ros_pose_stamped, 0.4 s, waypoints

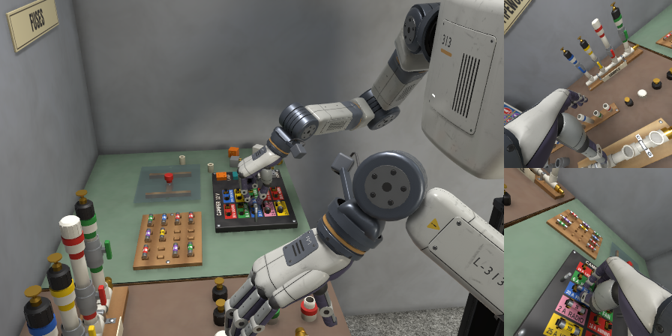R 441 -255 45, 0 0 -100, 100 -1 0, 0, tips 15 36 124, 16 56 126, 7 45 63, -10 43 56, -22 42 51. L 471 298 204, 0 1 -100, -100 0 0, 96, tips 15 12 123, 21 -106 124, 4 -106 125, -13 -107 122, -28 -104 102. Base. Camera 557 707 629, -10 -88 -46, -99 11 0
right_pose: {position: {x: 0.4406, y: -0.2554, z: 0.0445}, orientation: {x: 0.711, y: 0.703, z: 0.000, w: 0.002}}
right_gripper: {position: 0.0000}
right_thumb: {thumb_x: 0.0152, thumb_y: 0.0362, thumb_z: 0.1240}
right_index: {index_x: 0.0162, index_y: 0.0562, index_z: 0.1257}
right_middle: {middle_x: 0.0066, middle_y: 0.0455, middle_z: 0.0630}
right_ring: {ring_x: -0.0100, ring_y: 0.0434, ring_z: 0.0557}
right_little: {little_x: -0.0218, little_y: 0.0416, little_z: 0.0507}
left_pose: {position: {x: 0.4711, y: 0.2978, z: 0.2035}, orientation: {x: -0.707, y: 0.707, z: 0.003, w: 0.003}}
left_gripper: {position: 0.0960}
left_thumb: {thumb_x: 0.0150, thumb_y: 0.0120, thumb_z: 0.1231}
left_index: {index_x: 0.0211, index_y: -0.1057, index_z: 0.1242}
left_middle: {middle_x: 0.0040, middle_y: -0.1062, middle_z: 0.1253}
left_ring: {ring_x: -0.0125, ring_y: -0.1069, ring_z: 0.1215}
left_little: {little_x: -0.0281, little_y: -0.1044, little_z: 0.1022}
base: {forward: 0.0000, left: 0.0000, turn_left: 0.000}

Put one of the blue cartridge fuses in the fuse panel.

right_pose: {position: {x: 0.4408, y: -0.2534, z: 0.0365}, orientation: {x: 0.720, y: 0.694, z: 0.000, w: 0.002}}
right_thumb: {thumb_x: 0.0152, thumb_y: 0.0392, thumb_z: 0.1230}
right_index: {index_x: 0.0162, index_y: 0.0532, index_z: 0.1247}
right_middle: {middle_x: 0.0066, middle_y: 0.0446, middle_z: 0.0637}
right_ring: {ring_x: -0.0101, ring_y: 0.0437, ring_z: 0.0556}
right_little: {little_x: -0.0214, little_y: 0.0416, little_z: 0.0506}
left_pose: {position: {x: 0.4713, y: 0.2973, z: 0.2033}, orientation: {x: -0.707, y: 0.707, z: 0.000, w: 0.000}}
base: {forward: 0.0001, left: 0.0002, turn_left: 0.000}
